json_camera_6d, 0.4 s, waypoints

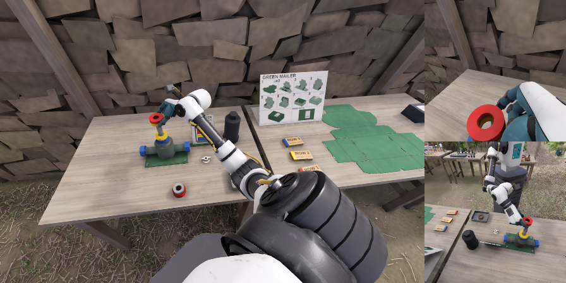R -225 -94 728, -68 64 35, -33 -70 64, 34, tips 15 13 125, 15 79 125, 6 45 63, -10 42 56, -22 42 51. Head -45 47. Camera 737, 0 -67 -74
{"arm": {"position": [-0.225, -0.094, 0.728], "rotation": [-0.655, -0.320, -0.685, -0.328, -0.696, 0.639], "gripper": 0.034, "thumb": [0.015, 0.013, 0.125], "index": [0.015, 0.079, 0.125], "middle": [0.006, 0.045, 0.063], "ring": [-0.010, 0.042, 0.056], "little": [-0.022, 0.042, 0.051]}, "head": [-0.791, 0.826]}

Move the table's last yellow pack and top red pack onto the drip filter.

{"arm": {"position": [-0.235, -0.108, 0.746], "rotation": [-0.659, -0.323, -0.679, -0.310, -0.706, 0.637], "gripper": 0.018, "thumb": [0.016, 0.032, 0.122], "index": [0.017, 0.060, 0.122], "middle": [0.006, 0.044, 0.063], "ring": [-0.011, 0.042, 0.057], "little": [-0.021, 0.042, 0.051]}, "head": [-0.789, 0.826]}
